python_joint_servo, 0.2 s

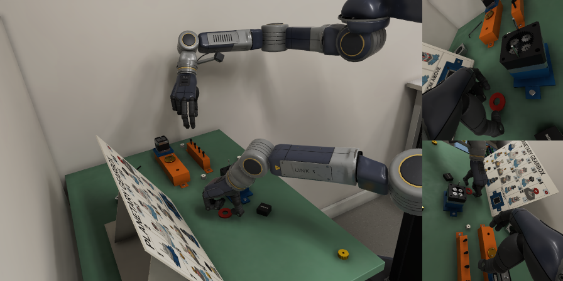R joints 71 86 -83 58 118 -80 -71, 509 -449 172, 0 0 -100, 57 82 0, 68, tips 15 5 125, 24 88 125, 6 88 125, -10 40 66, -21 39 60. L joints -10 64 -73 46 64 -47 -8, 553 -180 10, 0 0 -100, -50 87 0, 28, tips 15 -17 107, 16 -77 107, 6 -43 75, -10 -40 66, -21 -39 60. Torso joints 559. Base. Camera 846 462 607, -35 -81 -47, -90 44 -9
right.servo_j([1.243, 1.508, -1.452, 1.017, 2.061, -1.401, -1.231])
right.gripper.move(0.068)
right.move_thumb(0.015, 0.005, 0.125)
right.move_index(0.024, 0.088, 0.125)
right.move_middle(0.006, 0.088, 0.125)
right.move_ring(-0.010, 0.040, 0.066)
right.move_little(-0.021, 0.039, 0.060)
left.servo_j([-0.180, 1.115, -1.270, 0.810, 1.121, -0.814, -0.135])
left.gripper.move(0.028)
left.move_thumb(0.015, -0.017, 0.107)
left.move_index(0.016, -0.077, 0.107)
left.move_middle(0.006, -0.043, 0.075)
left.move_ring(-0.010, -0.040, 0.066)
left.move_little(-0.021, -0.039, 0.060)
torso.move(0.559)
base.move(0.000, 0.000, 0.000)

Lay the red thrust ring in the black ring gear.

right.gripper.move(0.069)
right.move_middle(0.006, 0.089, 0.125)
right.move_little(-0.022, 0.039, 0.059)
left.servo_j([-0.193, 1.100, -1.266, 0.781, 1.122, -0.791, -0.154])
